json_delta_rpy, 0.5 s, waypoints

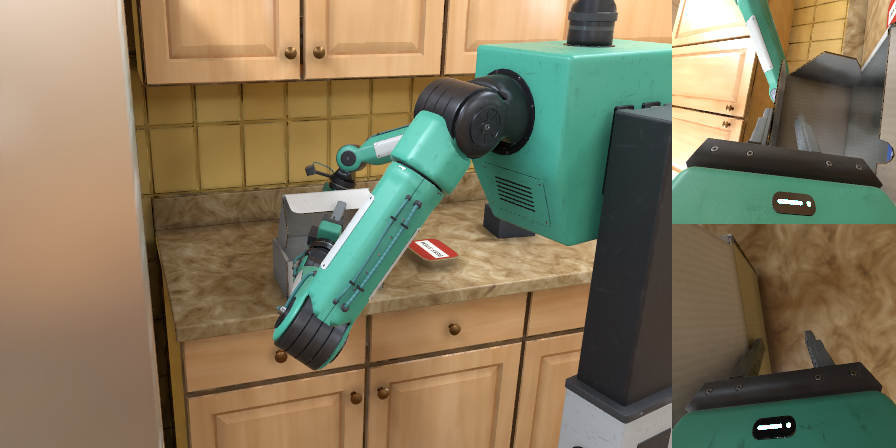R 725 121 88, 9 37 -93, 98 -21 1, 60. L 555 172 199, 64 -68 37, 42 -10 -90, 34. Base. Camera -718 947 710, 81 -48 -34, -51 -86 1

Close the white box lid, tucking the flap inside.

{"right": {"position": {"x": 0.2, "y": 0.6, "z": -2.0}, "rotation": {"roll": 0.0, "pitch": -0.3, "yaw": 0.0}}, "left": {"position": {"x": -1.4, "y": -0.8, "z": -16.9}, "rotation": {"roll": 3.5, "pitch": 18.2, "yaw": 8.5}}}
